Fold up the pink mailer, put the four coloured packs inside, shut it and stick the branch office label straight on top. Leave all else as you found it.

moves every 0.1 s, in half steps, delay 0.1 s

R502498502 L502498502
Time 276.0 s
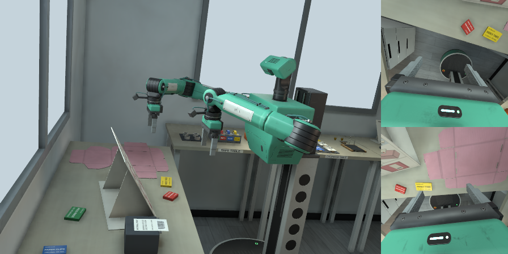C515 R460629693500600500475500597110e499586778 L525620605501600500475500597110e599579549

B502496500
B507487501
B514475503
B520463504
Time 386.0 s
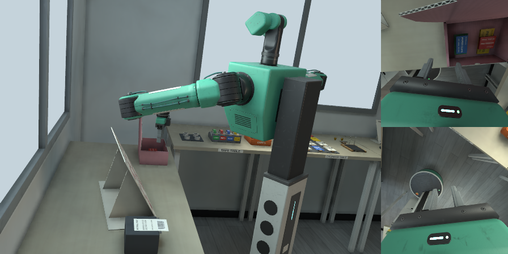C515 R590606775500600499568501573036e684555776 L473650711499600501518500598058e443588623

L527494420498536500500e486484443
L526492421500534500500
L526494421500534500500
L526494421498534500497
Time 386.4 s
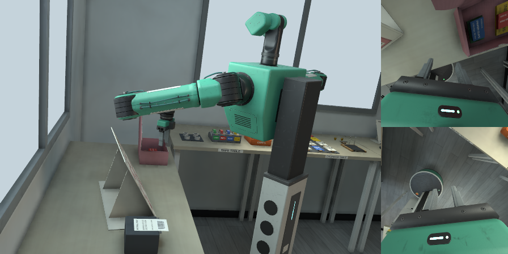C515 R590606775500600499568501573036e684555776 L478649696499600501540500592058e441586613

L527494420498536500500
L526492423500534500500
L522492435500528500500
L518494448498522500500
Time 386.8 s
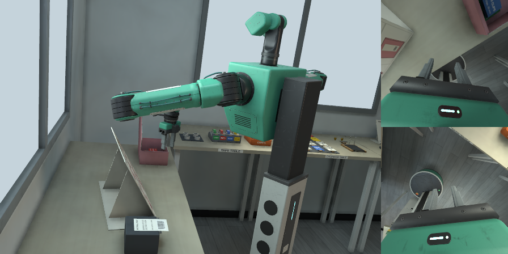C515 R590606775500600499568501573036e684555776 L485647678499600501564500577055e440583597

L512498470498514498500e499488482
hold
L500500500500500500500
hold
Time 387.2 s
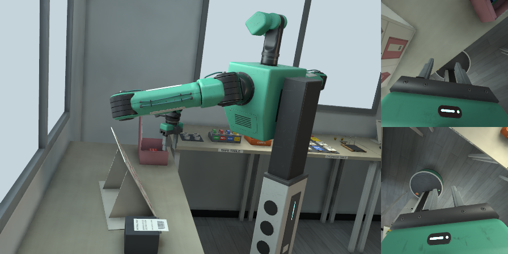C515 R590606775500600499568501573036e684555777 L486647675500600500569500573055e440581594

L500498498
B501496504
B502489511
B504481519
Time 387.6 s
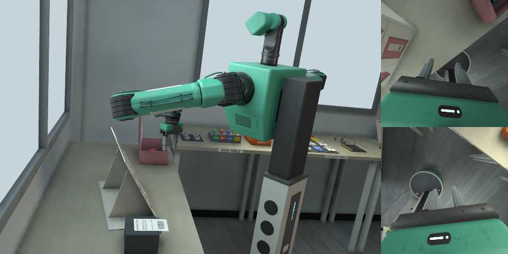C515 R589606776500600500567500574036e683555780 L486647674500600500567500574055e442581594

B506473527
B508466534
B510459541
B512453547
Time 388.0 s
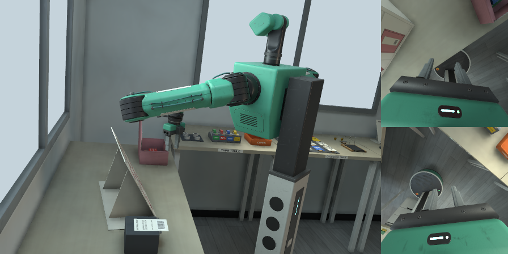C515 R584606786500600500561500580036e678555794 L490647676500600500561500579055e450581592

B513448553
B515443559
B516439563
B517436565
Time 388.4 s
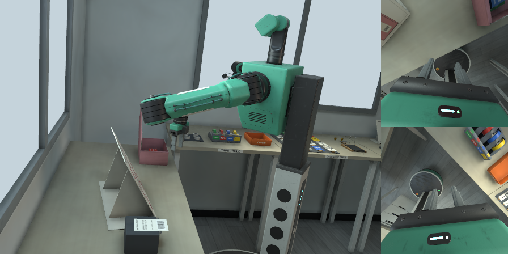C515 R571606804500600500546500589036e663555826 L496647680500600500547500588055e470581591

B518434568
B519432570
B518432570
B518432569
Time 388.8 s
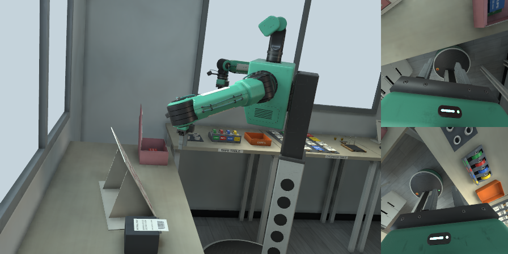C515 R550606824500600499527501596036e636555864 L503647687500600500528500596055e495581594

B518433568
B518434567
B517438564
B515442560
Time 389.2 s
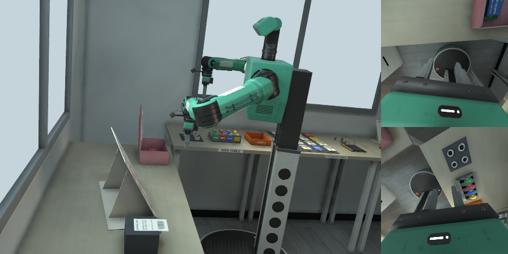C515 R526607839500600499507501600036e602555895 L508647696500600500507500600055e520581603

B514447555
B512452549
B510457543
B508464537
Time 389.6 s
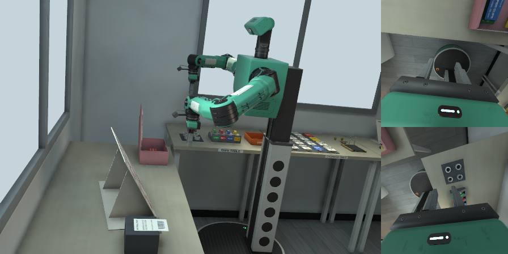C515 R506607846500600499491501600036e570555915 L510647702500600500491500600055e538581613

B507471530
B505478522
B503486514
hold
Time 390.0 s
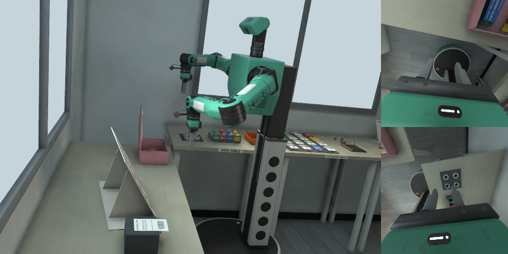C515 R495607849500600499483501598036e551555924 L511647706500600500483500599055e548581620

hold
hold
hold
hold
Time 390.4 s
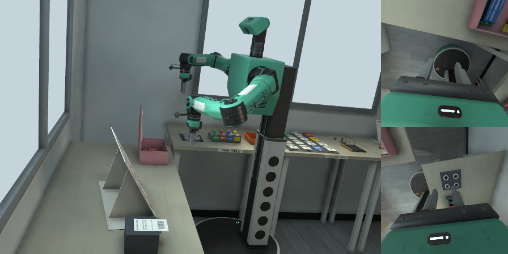C515 R495606849500600500482500598036e549555925 L512647705500600500483500598055e549581621

R489504484498494502500 L486492497501506504500
R476508463497488504505 L471486493502514511500
R462514442497484506500 L457480488503520515500
R450518426495480507500 L452478485505522517500
